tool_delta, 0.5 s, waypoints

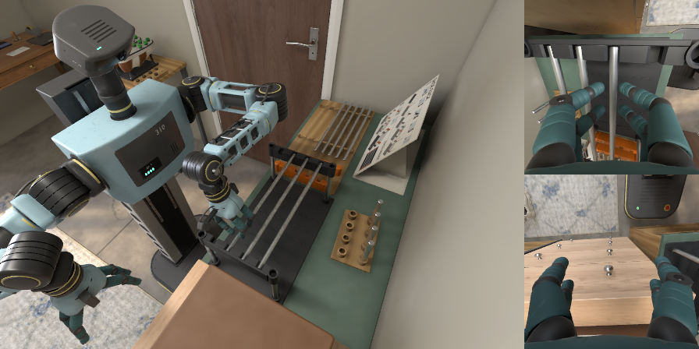R -376 580 167, 0 100 0, 55 0 83, 112, tips 19 -66 131, 19 66 131, -19 66 131, -19 -66 131. L -107 626 365, 23 97 -11, -83 25 49, 18, tips 19 17 131, 19 -17 131, -19 -18 131, -19 18 132. Base. Camera 835, -6 75 66, 100 7 0

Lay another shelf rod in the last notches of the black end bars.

R500500500500500500500t500500500i500500500m500500500r500500500 L407480449500500500501t500500500i500500500m500501500r500500500 B500500500
